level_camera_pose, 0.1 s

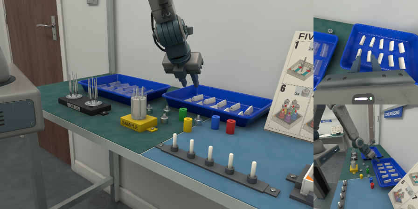R 113 210 865, 34 76 56, 90 -8 -43, 30. Base. Camera 304, 1 31 95, 100 -2 0
R528553466534576556590492457030 B500500500

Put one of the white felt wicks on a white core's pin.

R532559467541572555581499441030
